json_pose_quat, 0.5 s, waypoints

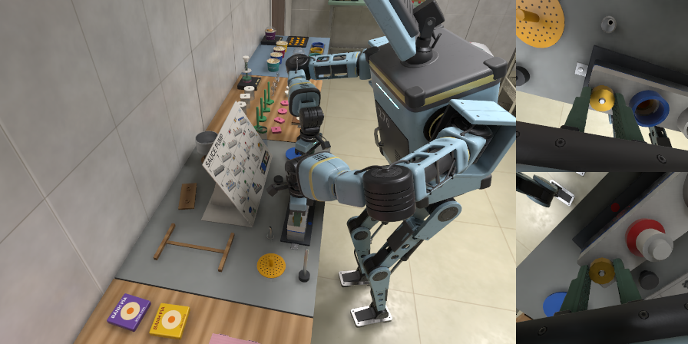R 351 -95 96, 0 0 -100, 73 68 0, 31. L 444 180 97, -1 0 -100, -26 -96 0, 29. Base. Camera 630 904 916, -7 -76 -64, -99 11 -3
{"right": {"position": [0.351, -0.095, 0.096], "rotation": [0.002, -0.398, -0.917, 0.000], "gripper": 0.031}, "left": {"position": [0.444, 0.180, 0.097], "rotation": [0.000, -0.991, 0.132, 0.003], "gripper": 0.029}, "base": [0.000, 0.000, 0.000]}

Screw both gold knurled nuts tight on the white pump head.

{"right": {"rotation": [0.002, -0.573, -0.820, -0.001], "gripper": 0.021}, "left": {"rotation": [0.000, -0.990, 0.143, 0.003], "gripper": 0.040}}
